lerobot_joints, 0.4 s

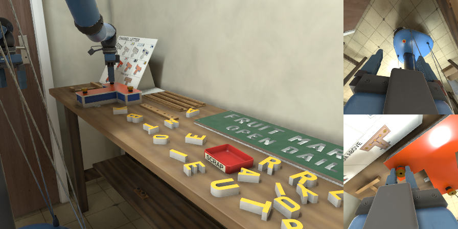R joints -24 41 47 0 -88 78, 608 22 77, 0 0 -100, -81 -59 0, 25. L joints 6 -33 139 0 -106 -1, 229 231 106, 0 0 -100, 10 -99 1, 92. Torso joints 743. Base. Camera -564 -828 360, 87 39 -32, 41 -91 -1
{"right_j1.pos": -24.2, "right_j2.pos": 40.5, "right_j3.pos": 47.1, "right_j4.pos": 0.0, "right_j5.pos": -87.8, "right_j6.pos": 78.4, "right_grip.pos": 27, "left_j1.pos": 6.5, "left_j2.pos": -32.8, "left_j3.pos": 138.9, "left_j4.pos": 0.3, "left_j5.pos": -106.0, "left_j6.pos": -0.6, "left_grip.pos": 98, "t1.pos": 742.7, "forward.pos": 0.0, "left.pos": 0.0, "turn_left.pos": 0.0}

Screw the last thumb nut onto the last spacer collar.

{"right_j1.pos": -24.2, "right_j2.pos": 40.6, "right_j3.pos": 46.9, "right_j4.pos": 0.1, "right_j5.pos": -87.6, "right_j6.pos": 134.1, "right_grip.pos": 0, "left_j1.pos": 6.5, "left_j2.pos": -32.7, "left_j3.pos": 138.9, "left_j4.pos": 0.3, "left_j5.pos": -106.1, "left_j6.pos": -0.6, "left_grip.pos": 98, "t1.pos": 742.5, "forward.pos": 0.0, "left.pos": -0.1, "turn_left.pos": 0.0}
